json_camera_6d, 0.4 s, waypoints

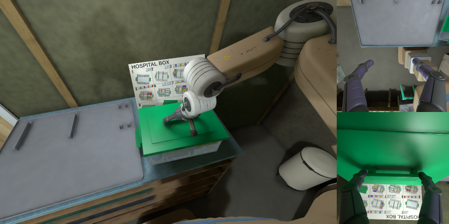R 51 27 590, -12 24 96, -97 16 -17, 121, tips 0 -69 146, 0 68 147. L -440 46 254, 0 69 72, 95 -22 22, 91, tips 0 54 146, 0 -53 147. Base. Head -18 46. Camera 600, 0 -69 -72
{"right": {"position": [0.051, 0.027, 0.590], "rotation": [0.193, 0.957, -0.214, -0.973, 0.159, -0.166], "gripper": 0.121, "thumb": [0.000, -0.069, 0.146], "index": [0.000, 0.068, 0.147]}, "left": {"position": [-0.440, 0.046, 0.254], "rotation": [-0.308, -0.684, 0.661, 0.951, -0.221, 0.215], "gripper": 0.091, "thumb": [0.000, 0.054, 0.146], "index": [0.000, -0.053, 0.147]}, "base": [0.000, 0.000, 0.000], "head": [-0.314, 0.801]}

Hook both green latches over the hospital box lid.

{"right": {"position": [0.051, 0.024, 0.587], "rotation": [0.194, 0.957, -0.216, -0.973, 0.160, -0.166], "gripper": 0.120, "thumb": [0.000, -0.069, 0.146], "index": [0.000, 0.068, 0.146]}, "left": {"position": [-0.438, 0.045, 0.258], "rotation": [-0.366, -0.673, 0.642, 0.931, -0.267, 0.250], "gripper": 0.092, "thumb": [0.000, 0.055, 0.146], "index": [0.000, -0.054, 0.147]}, "base": [0.000, 0.000, 0.000], "head": [-0.314, 0.802]}
